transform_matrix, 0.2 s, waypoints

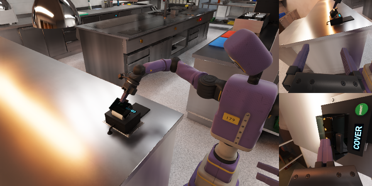R 251 -518 155, 56 -20 -80, -82 0 -57, 0. L 326 112 205, 2 -100 -7, -93 1 -38, 68. Camera 795 21 679, -67 -52 -53, -61 79 0
right matrix: -0.115 -0.820 0.561 0.251 -0.980 0.001 -0.200 -0.518 0.163 -0.573 -0.803 0.155; gripper: 0.000
left matrix: -0.378 -0.926 0.023 0.326 -0.075 0.006 -0.997 0.112 0.923 -0.378 -0.071 0.205; gripper: 0.068

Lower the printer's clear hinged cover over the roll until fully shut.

right matrix: -0.115 -0.821 0.559 0.244 -0.980 0.001 -0.200 -0.518 0.164 -0.571 -0.805 0.135
left matrix: -0.379 -0.925 0.024 0.326 -0.074 0.004 -0.997 0.112 0.923 -0.379 -0.070 0.205
